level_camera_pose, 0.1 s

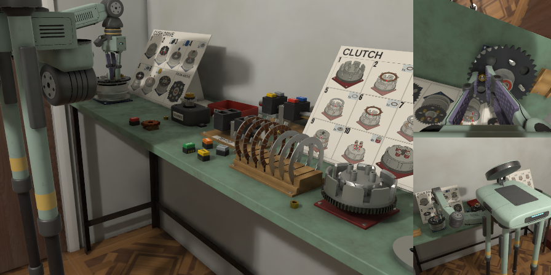R -349 248 1520, 0 100 0, -81 0 59, 13. Base. Camera 356, 0 31 95, 100 -1 0
R413562630500600500419500559013 B500500500

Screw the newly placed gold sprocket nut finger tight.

R413562630500600500419500559023
